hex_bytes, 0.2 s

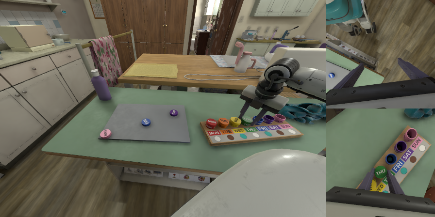R 406 377 369, 17 98 14, 61 1 -79, 45. L -391 182 39, 0 100 0, -85 0 -52, 128. Head -32 40. Camera 1363, 0 64 77, 100 0 0

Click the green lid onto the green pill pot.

8507D0747821852811BBF8007FF800800800800000800800
